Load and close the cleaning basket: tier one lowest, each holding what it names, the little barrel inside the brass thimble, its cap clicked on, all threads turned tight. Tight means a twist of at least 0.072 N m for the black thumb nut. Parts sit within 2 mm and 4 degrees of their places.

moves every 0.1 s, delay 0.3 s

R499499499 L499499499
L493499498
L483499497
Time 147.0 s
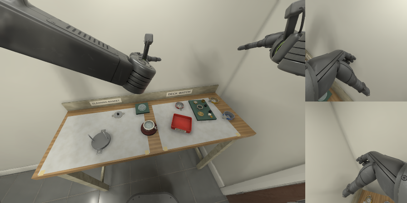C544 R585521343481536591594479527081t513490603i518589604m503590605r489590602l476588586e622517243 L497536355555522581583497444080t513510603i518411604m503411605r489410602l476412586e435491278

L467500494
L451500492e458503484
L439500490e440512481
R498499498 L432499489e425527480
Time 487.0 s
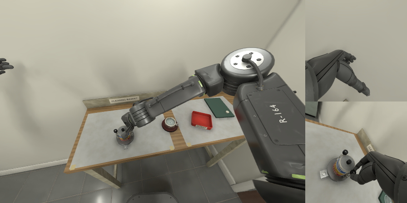C544 R474607318501600500433501574003t511529604i513551605m506537557r492533551l483533546e558530310 L373536337555522581583497444080t513510603i518411604m503410605r489410602l476412586e374564224

Rt510524490m500501498r500501498l500501499
hold
hold
R501499499500500500500
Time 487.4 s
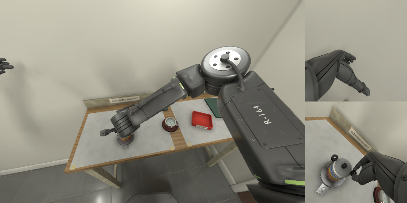C544 R474607318500600500484500599002t507529603i513551605m506537554r492533549l482533544e546529309 L373536337555522581583497445080t513510603i518411604m503410605r489410602l476412586e375564224

Rt509525489r499501499l500501499
hold
hold
hold
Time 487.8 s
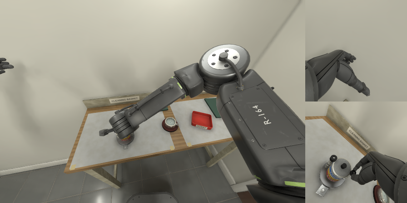C544 R474606318500600501486499599003t509528604i513550605m506538552r492534548l482534543e544528308 L373535337555522581583497444080t513510603i518411604m503410605r489410602l476412586e375564224

Rt506515495i502487495r500501500
Rt500501500i500499500r501500500
Rt500499500i500501500r500499500
Rt500499500i500501500r500499500
Rt501498500i500502500
Rt501498500i500502500
Rt501496500i500503500
Rt501498500
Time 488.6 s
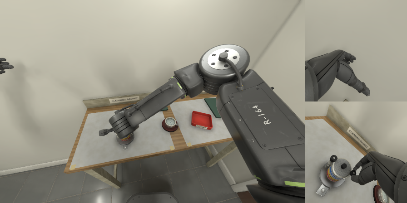C544 R474606318500600500486500599007t508526604i513553605m506538552r492534547l482535543e544528308 L373535337555522581583497444080t513510603i518411604m503410605r489410602l476412586e374564224

Rt502497500i500501500m500499504r500500503l500500502
Rt502499500m500498506l500499502
Rt502499500m500498506r500499506l500498505
Rt502500500m499500505l500499503
R501500499500490500500i500501500r500500503
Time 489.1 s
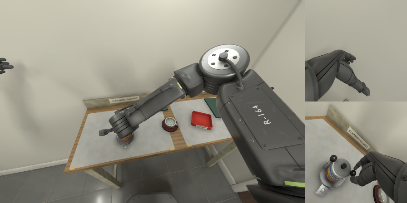C544 R474606318500600500486500599011t510523604i513556605m506537553r492534547l482535543e544528308 L373535337555522581583497444080t513510603i518411604m503410605r489410602l476412586e374564224

R502500499500469500500m499501503r500500502l501500501
R502500499499449500500m500500502r500500502l500500501e539497502
R503499499499436500500m500500502e549503502
R502498499500441501500l500500501
